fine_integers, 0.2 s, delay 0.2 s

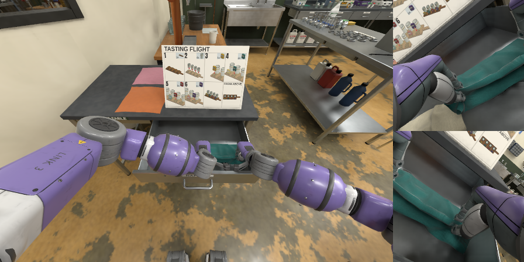R 478 -204 759, 17 0 -99, 99 0 17, 0, tips 15 35 125, 20 48 125, 4 46 125, -13 47 122. L 481 -40 759, 17 0 -99, -99 0 -17, 0, tips 15 -38 126, 22 -51 126, 4 -48 126, -12 -47 122. Base. Head 0 50. Camera 155 0 1330, 64 0 -77, 0 -100 0
47752,-20435,75858,21363,21288,1832,0,1493,3462,12482,2049,4792,12479,382,4646,12513,-1285,4675,12167,48134,-4022,75936,-21297,21406,-1810,0,1477,-3754,12581,2174,-5092,12586,403,-4790,12617,-1237,-4748,12202,0,0,0,-11,8712

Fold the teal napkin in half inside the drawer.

48624,-20391,74369,21155,21095,2217,0,1595,4808,12079,2003,4259,12266,459,4417,12423,-1284,4745,12166,49184,-4025,74403,-21092,21194,-2183,0,1570,-5301,12119,2044,-4228,12295,475,-4337,12324,-1237,-4831,12200,-1,3,1,-20,8712
